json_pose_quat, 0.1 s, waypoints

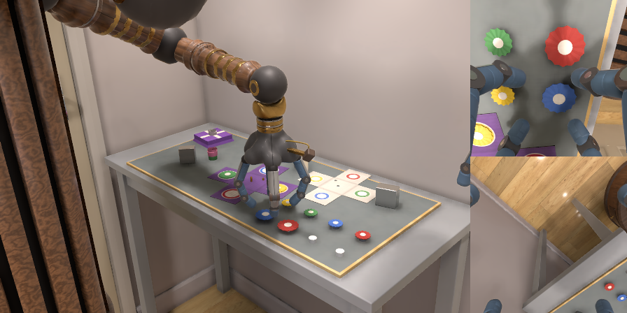R 483 -573 241, 0 0 -100, 0 100 0, 195, tips 0 -110 179, 109 0 179, 0 109 179, -109 0 179. L 450 -37 59, 0 1 -100, -65 -76 0, 78, tips 0 49 179, 49 0 179, 0 -49 179, -48 0 179. Camera -241 -773 598, 57 72 -39, 76 -64 -7
{"right": {"position": [0.483, -0.573, 0.241], "rotation": [0.001, 0.000, -1.000, -0.001], "gripper": 0.195, "thumb": [0.000, -0.110, 0.179], "index": [0.109, 0.000, 0.179], "middle": [0.000, 0.109, 0.179], "ring": [-0.109, 0.000, 0.179]}, "left": {"position": [0.450, -0.037, 0.059], "rotation": [0.003, -0.938, 0.345, 0.002], "gripper": 0.078, "thumb": [0.000, 0.049, 0.179], "index": [0.049, 0.000, 0.179], "middle": [0.000, -0.049, 0.179], "ring": [-0.048, 0.000, 0.179]}}

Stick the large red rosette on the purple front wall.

{"right": {"position": [0.483, -0.572, 0.242], "rotation": [0.001, -0.001, -1.000, -0.001]}, "left": {"position": [0.434, -0.099, 0.058], "rotation": [0.001, -0.939, 0.343, 0.000]}}
